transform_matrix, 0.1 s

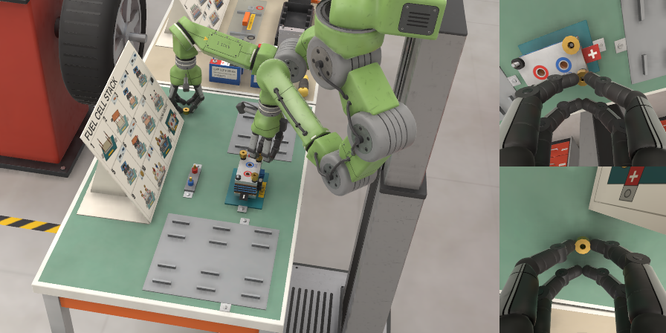R 508 -241 15, 1 0 -100, 97 26 1, 15, tips 18 -15 147, 18 16 147, -18 6 143, -18 -8 144. L 234 25 99, 2 -1 -100, -33 -94 0, 5, tips 20 9 144, 18 -12 144, -18 -5 144, -18 5 144. Base. Camera 117 1385 1296, 8 -73 -67, -99 -16 5
right matrix: -0.260 0.966 0.007 0.508 0.966 0.260 0.004 -0.241 0.003 0.008 -1.000 0.015; gripper: 0.015; thumb: 0.018 -0.015 0.147; index: 0.018 0.016 0.147; middle: -0.018 0.006 0.143; ring: -0.018 -0.008 0.144
left matrix: 0.943 -0.334 0.018 0.234 -0.334 -0.943 -0.007 0.025 0.019 0.001 -1.000 0.099; gripper: 0.005; thumb: 0.020 0.009 0.144; index: 0.018 -0.012 0.144; middle: -0.018 -0.005 0.144; ring: -0.018 0.005 0.144
base: 0.000 0.000 0.000

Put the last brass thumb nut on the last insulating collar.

right matrix: -0.260 0.966 0.004 0.510 0.966 0.260 0.006 -0.242 0.005 0.006 -1.000 0.014; gripper: 0.000; thumb: 0.018 -0.007 0.144; index: 0.018 0.004 0.143; middle: -0.018 0.004 0.143; ring: -0.018 -0.007 0.144
left matrix: 0.938 -0.347 -0.005 0.232 -0.347 -0.938 0.003 0.027 -0.006 -0.001 -1.000 0.093; gripper: 0.000; thumb: 0.019 -0.001 0.140; index: 0.018 0.006 0.138; middle: -0.018 0.007 0.138; ring: -0.018 -0.007 0.138
